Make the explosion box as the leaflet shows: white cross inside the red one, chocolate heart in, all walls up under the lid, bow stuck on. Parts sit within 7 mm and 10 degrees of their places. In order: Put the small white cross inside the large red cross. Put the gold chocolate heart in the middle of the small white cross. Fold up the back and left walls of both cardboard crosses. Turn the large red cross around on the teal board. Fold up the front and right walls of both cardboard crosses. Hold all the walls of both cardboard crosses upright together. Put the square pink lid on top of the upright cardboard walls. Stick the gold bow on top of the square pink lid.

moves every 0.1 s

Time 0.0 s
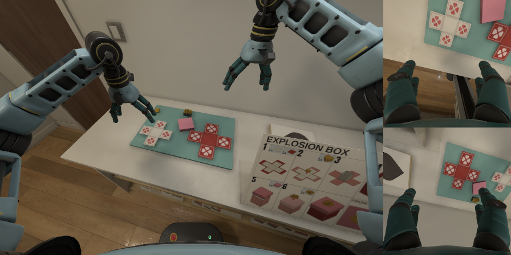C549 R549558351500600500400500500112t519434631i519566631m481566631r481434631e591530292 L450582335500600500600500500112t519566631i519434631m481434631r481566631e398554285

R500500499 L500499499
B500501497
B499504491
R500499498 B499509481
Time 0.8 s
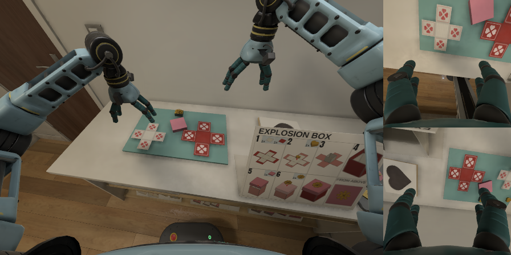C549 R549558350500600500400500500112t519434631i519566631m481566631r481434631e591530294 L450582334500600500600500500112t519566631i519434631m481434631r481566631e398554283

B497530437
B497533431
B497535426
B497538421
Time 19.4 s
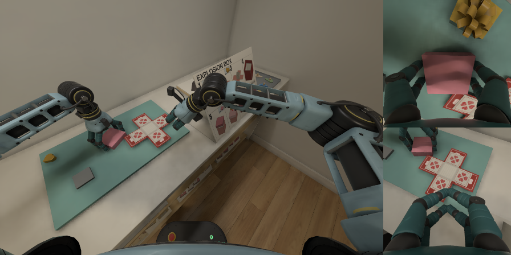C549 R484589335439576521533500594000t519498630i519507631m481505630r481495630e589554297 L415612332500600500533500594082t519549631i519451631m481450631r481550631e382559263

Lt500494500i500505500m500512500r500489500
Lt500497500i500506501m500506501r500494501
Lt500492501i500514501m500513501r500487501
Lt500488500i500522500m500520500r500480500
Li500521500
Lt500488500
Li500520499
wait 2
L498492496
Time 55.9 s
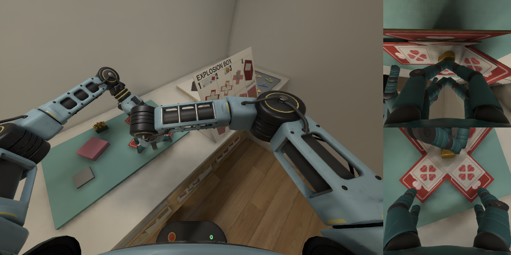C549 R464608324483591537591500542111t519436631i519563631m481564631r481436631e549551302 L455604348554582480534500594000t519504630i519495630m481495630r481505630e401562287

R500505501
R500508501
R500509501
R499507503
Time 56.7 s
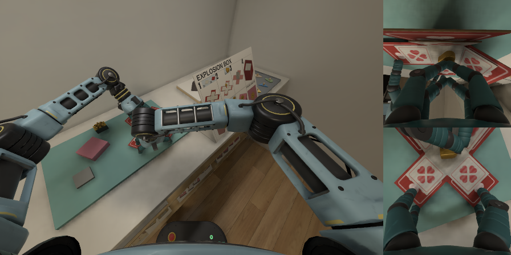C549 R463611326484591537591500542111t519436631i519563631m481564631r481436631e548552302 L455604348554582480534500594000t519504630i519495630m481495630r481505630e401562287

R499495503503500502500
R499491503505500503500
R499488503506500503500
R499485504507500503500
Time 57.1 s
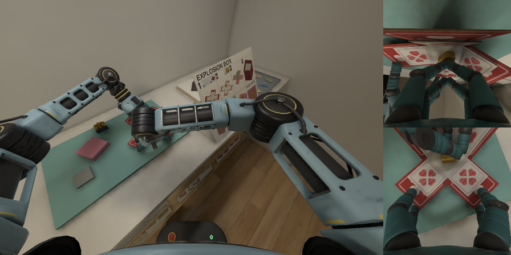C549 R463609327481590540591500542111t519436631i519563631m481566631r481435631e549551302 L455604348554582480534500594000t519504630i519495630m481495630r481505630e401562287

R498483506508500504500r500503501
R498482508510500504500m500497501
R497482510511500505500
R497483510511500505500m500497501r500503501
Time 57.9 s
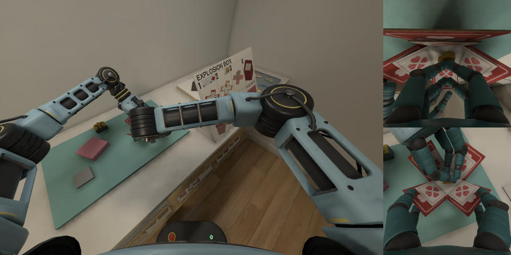C549 R461599332474579556591500542111t519436631i519563631m481563631r481437631e551547302 L455604348554582480534500594000t519504630i519495630m481495630r481505630e401562287

R490487522507500503500r500501500
R493491517505500502500
Rm500500499
R499498504m500501500r500499500
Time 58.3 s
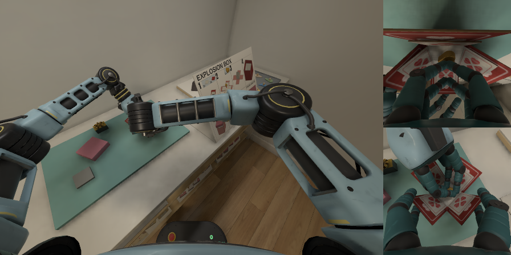C549 R458595339472574561591500542111t519436631i519563631m481562632r481438631e549546301 L455604348554582480534500594000t519504630i519495630m481495630r481505630e401562287

R500499501501500501500
Rm500501500
hold
R501500498
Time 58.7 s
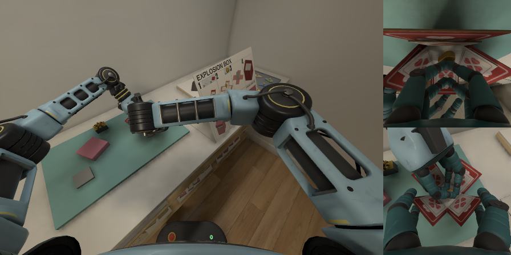C549 R457595339472573562591500542111t519436631i519563631m481564631r481436631e549546301 L455604348554582480534500594000t519504630i519495630m481495630r481505630e401562287

R506502488497500499500
R511504476494500498500
R515507467491500496500
R518510462488500494500t500501500i500498500m500499500
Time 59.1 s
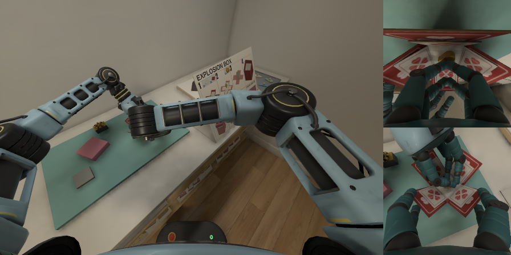C549 R460596332473577558591500542111t519436631i519563631m481564631r481436631e551546302 L455604348554582480534500594000t519504630i519495630m481495630r481505630e401562287

R520515458485500493500t500505501i500492502m500493502r500507502
R521520456483500492500t500510503i500485504m500485504r500515504
R517525464483500492500t500516503i500476504m500476504r500524504
R511527476484500492500t500501500i500499500m500499500r500500499
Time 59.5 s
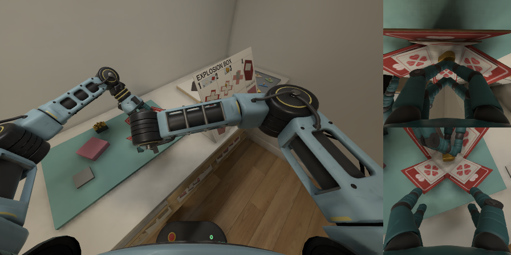C549 R466603320480587544591500542082t519448634i519547635m481548635r481452635e553547302 L455604348554582480534500594000t519504630i519495630m481495630r481505630e401562287

R505525490487500494500t500502500i500496500m500496500r500503500
R501519499t500490497i500515496m500514496r500486496
R498511505m500511497
R497504508500500500500
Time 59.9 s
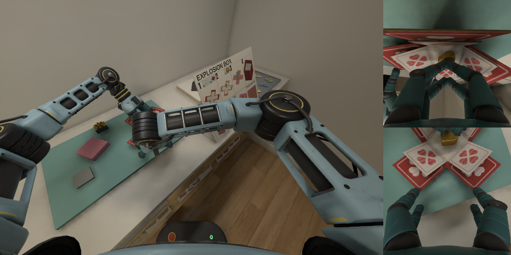C549 R467609319483592536591500542101t519440631i519557632m481558632r481442632e552550302 L455604348554582480534500594000t519504630i519495630m481495630r481505630e401562287

R496496510503500501500
R496491511504500502500
R496488511505500502500
R495488511505500502500i500501500
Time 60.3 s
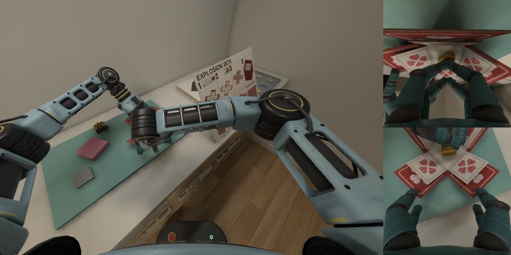C549 R465606322482590540591500542105t519439631i519560631m481561631r481439631e551550302 L455604348554582480534500594000t519504630i519495630m481495630r481505630e401562287

R494488513505500502500
R492489515505500503500
R491491518505500503500
R490493520505500503500t500502500i500499500m500499500r500501500
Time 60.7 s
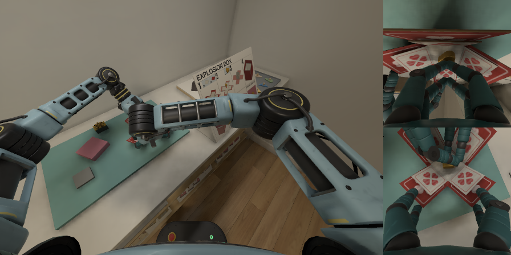C549 R462603327480587544591500542106t519439631i519561631m481561631r481439631e550548302 L455604348554582480534500594000t519504630i519495630m481495630r481505630e401562287

R489496521506500503500t500507501i500490502m500491502r500509502
R490499521506500503500t500508502i500488503m500489503r500512503
R491500519506500502500t500508501i500487502m500488502r500513502
R493501517505500502500t500507501i500488501m500489501r500512501
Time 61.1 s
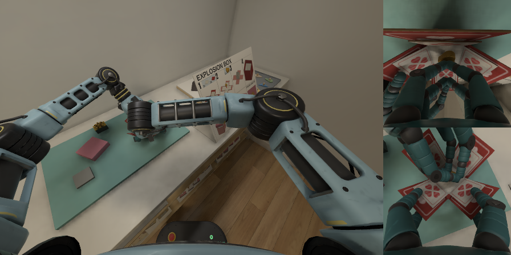C549 R459602334478584549591500542086t519448632i519550633m481551634r481450633e548549301 L455604348554582480534500594000t519504630i519495630m481495630r481505630e401562287

R494501514504500502500t500506500i500490500m500490500r500510500
R495500511503500502500t500507500i500489500m500489500r500511500
R496500510t500508500i500489499m500489499r500511499
R496500508t500495499i500510498m500508498r500490498
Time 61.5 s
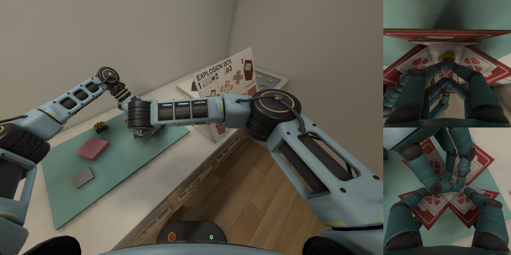C549 R457602337477582551591500542065t519456632i519538633m481540633r481462633e546549301 L455604348554582480534500594000t519504630i519495630m481495630r481505630e401562287

R498500506m500513497r500485497
R499500502m500516497r500482497
R504499494498500499500t500494499i500509499m500514497r500487497
R508498485494500497500t500493499i500508499m500509499r500492499
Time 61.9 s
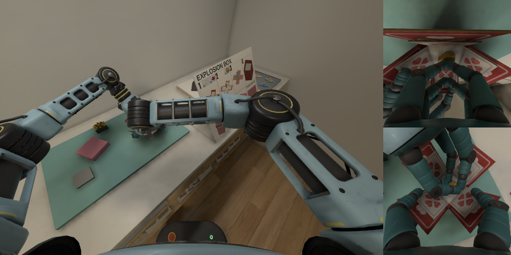C549 R457603338477583551591500542090t519446631i519552631m481556630r481443630e545549301 L455603348554582480534500594000t519504630i519495630m481495630r481505630e401562286

R514498474492500496500t500493500i500508500r500496501
R518499464490500496500t500495500i500507500m500502501r500498501
R523501455490500495500t500494500i500507500m500504501r500496501
R526502452489499496500t500496500m500503501
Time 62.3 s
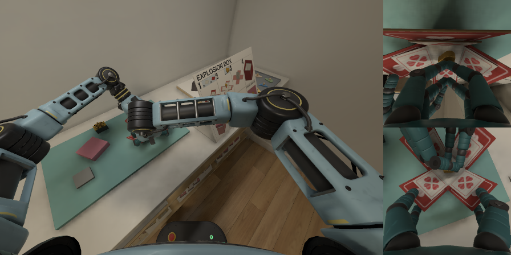C549 R463602327480588543591500542107t519438631i519561631m481562631r481439631e549548302 L455604348554582480534500594000t519504630i519495630m481495630r481505630e401562286

R523500462490493499500
R518497477491487502500t500499500m500501500
R514494491493482506500
R512493499494479509500i500501500
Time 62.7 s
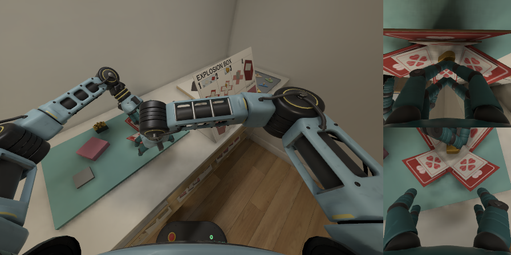C549 R468602319475591533586505551110t519437631i519563631m481563631r481437631e558549303 L455604348554582480534500594000t519504630i519495630m481495630r481505630e401562287

R513493503495477512500
R513494506496477514500
R514495508498479515500
R514497508499480517500t500499500m500501500r500499500
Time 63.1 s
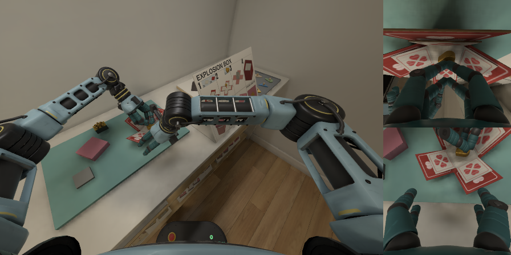C549 R471600321454587520567520571111t519437631i519564631m481563631r481437631e571553302 L455604348554582480534500594000t519504630i519495630m481495630r481505630e401562286

R514499509501483518500
R514500510502484519500r500499500
R513502512504486520500
R513503513506488521500i500501500
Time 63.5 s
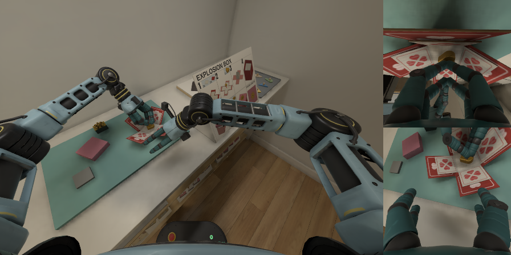C549 R475599323435575511549530582112t519436631i519564631m481564631r481436631e583560299 L455603348554582480534500594000t519504630i519495630m481495630r481505630e401562286

R512505514509491521500
R511506514511493521500t500499500m500501500r500499500
R509507514513496521500
R507509514514498520500
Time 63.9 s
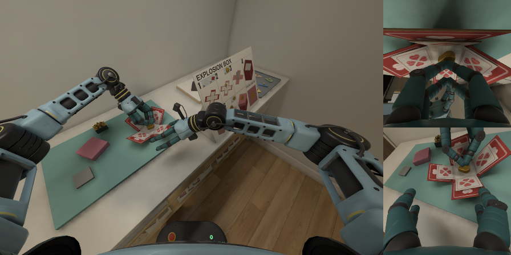C549 R477601328419557513535530589112t519435631i519565631m481565631r481435631e592569293 L455604348554582480534500594000t519504630i519495630m481495630r481505630e401562286

R506510514516501519500
R505510514518503517500i500501500
R504510513519505515500
R503510512521507513500m500501500r500499500
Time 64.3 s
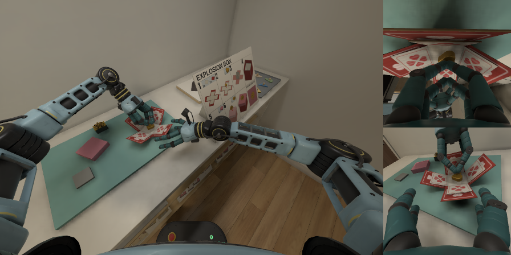C549 R478603333411538524533519592112t519434631i519566631m481565631r481434631e597577288 L455604348554582480534500594000t519504630i519495630m481495630r481505630e401562286

R501510511522508510500t500499500
R501510511522509507500
R501508508516507505500
R501505505510505503500
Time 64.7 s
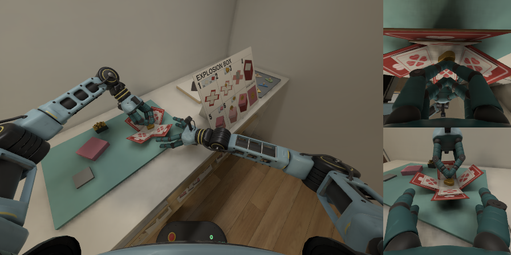C549 R479606336411524538540502592112t519433631i519566631m481567631r481433631e596588282 L455604348554582480534500594000t519504630i519495630m481495630r481505630e401562287

hold
hold
hold
hold
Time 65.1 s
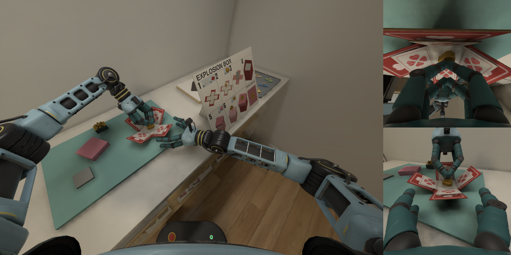C549 R479606337411522540541500591112t519433631i519566631m481567631r481433631e596591280 L455604348554582480534500594000t519504630i519495630m481495630r481505630e401562287

R500498494496503494500
R500496489493506488500
R500493485491508483500
R500493485490509481500
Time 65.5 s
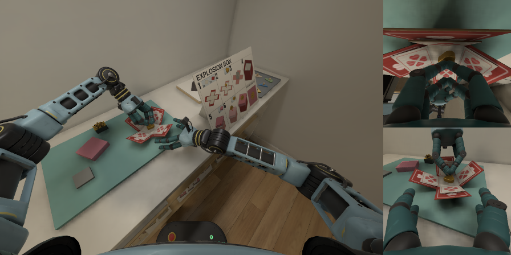C549 R479605334417535543546501589112t519433631i519566631m481567631r481433631e594594278 L455604348554582480534500594000t519504630i519495630m481495630r481505630e401562287

R500493486489510481500
R498493487489511481500t500501500m500499500r500501500
R495494486490513483500
R491495486491515486500i500498501m500498501r500502501
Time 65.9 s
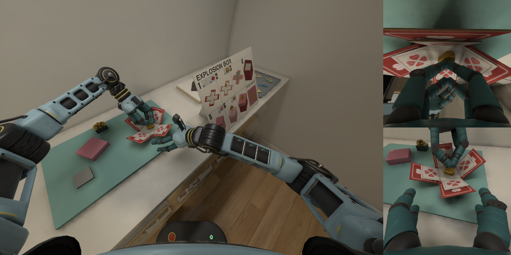C549 R478604330431555547556501583112t519434631i519566631m481566631r481434631e588594282 L455604348554582480534500594000t519504630i519495630m481495630r481505630e401562287

R487497487493518490500i500499500m500499500r500501500
R483497488494521493500t500501501i500498501m500498501r500502501
R480498489495523495500t500501500i500499500m500499500r500501500
R478498489495524496500m500499500e449500511
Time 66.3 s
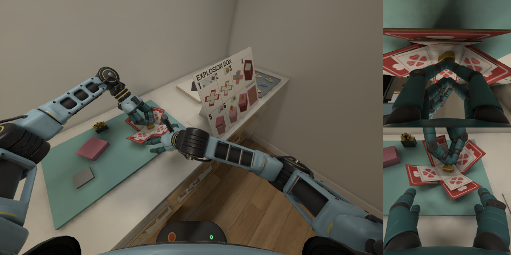C549 R473604326447564556573501568112t519435631i519564632m481564631r481436632e575596285 L455604348554582480534500594000t519504630i519495630m481495630r481505630e401562287

R476499489495524496500t500504501i500494502m500493502r500506502e451487517
R477499490496523496500t500499500i500501500m500501500r500499500e452477520
R478498493497521496500t500500499i500501499m500501499r500499499e456475518
R481499497497518497500e460478513
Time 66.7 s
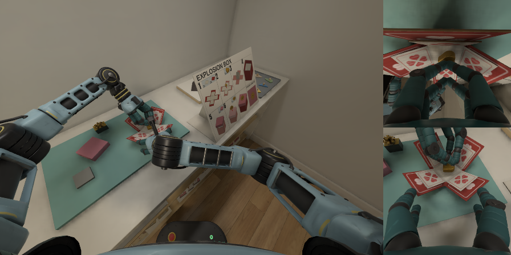C549 R467604324464568564587500549112t519436631i519564632m481563632r481437632e560591291 L455604348554582480534500594000t519504630i519495630m481495630r481505630e401562287

R485499504498512498500i500501499r500499499e472479511
R489500509e484480510
R494500509e493484508
R497500506t500500501
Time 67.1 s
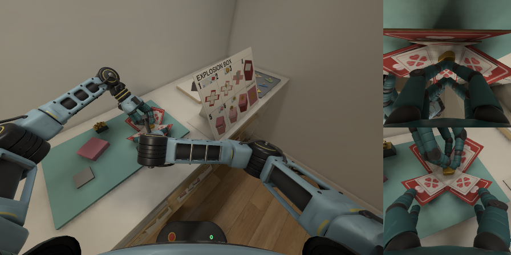C549 R463604326471570566591500541112t519436630i519564631m481564631r481436631e553585294 L455604348554582480534500594000t519504630i519495630m481495630r481505630e401562287

hold
hold
hold
hold
R499501506e501493504
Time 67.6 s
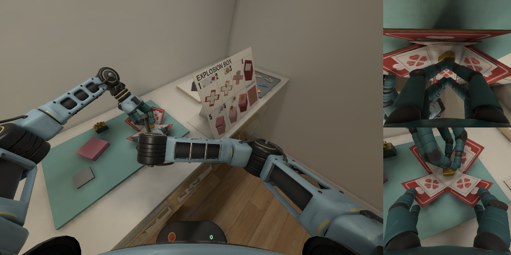C549 R463604326470570565591500541112t519436631i519564631m481564631r481436631e553584294 L455604348554582480534500594000t519504630i519495630m481495630r481505630e401562287

R497500512e501486507
R495497516e499479510
R494491515e498474511
R492487515501500501500e496471511
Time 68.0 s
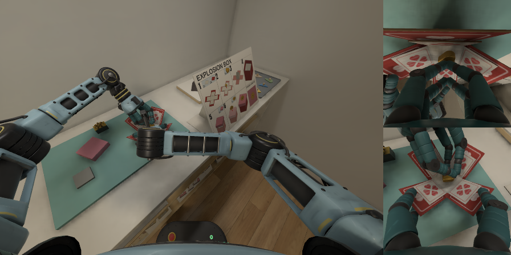C549 R461603331471570565591500541112t519436631i519564631m481564631r481436631e553579297 L455604348554582480534500594000t519504630i519495630m481495630r481505630e401562287

R491484516t500504500i500496500m500496500r500504500e496468511
R490483518502500502500t500507502i500487503m500487503r500513503e494470509
R490483518503500502500t500517504i500473505m500472505r500528505e494470508
R491485516503500502500t500525503i500459502m500459502r500541502
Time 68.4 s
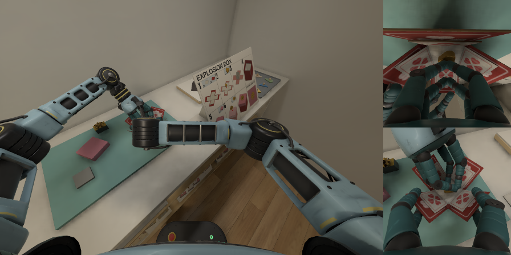C549 R458598336470568567591500541084t519448634i519548635m481548634r481452635e551569300 L455604348554582480534500594000t519504630i519495630m481495630r481505630e401562287

R492487514503500502500t500525502i500461499m500460499r500540499
R493490512503499501500t500518500i500470496m500469496r500530496
R494491512503500501500t500510500i500482497m500480496r500520496
R495493511504500502500t500500499i500499499m500497498r500506498
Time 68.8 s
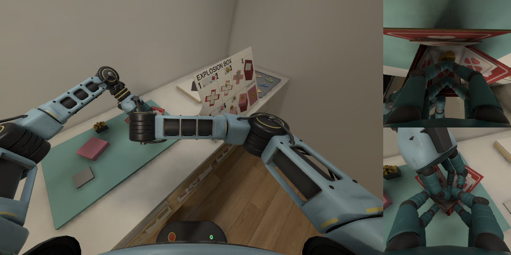C549 R456595339469566569591499542029t518468635i519513632m481521634r481477634e549565300 L455603349554582480534500594000t519504630i519495630m481496630r481505630e401562287

R496493510t500491497i500520500m500514499r500489498e498492501
R497495508t500486496i500533499m500525498r500477497
Rt500487496i500529498m500525497r500476497
Rt500492498m500521497r500480497
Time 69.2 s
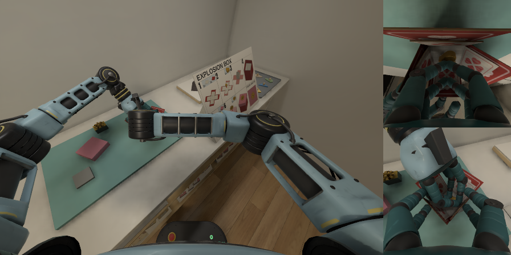C549 R454594342468564570591500541072t518454631i519542632m481543632r481457632e548563300 L455603348554582480535500594000t519504630i519495630m481496630r481505630e401562287

Rt500497499m500509498r500486496
Rm500502500
Rr500499500
Rr500505501
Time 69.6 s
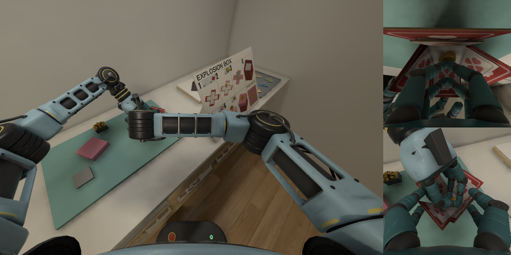C549 R454593342468563570591500541078t518453631i519547631m481549631r481447629e548563300 L455603348554582480534500594000t519504630i519495630m481496630r481505630e401562286

Rm500498500r500506502
Rr500506502
Rr500505501
Rr500505501
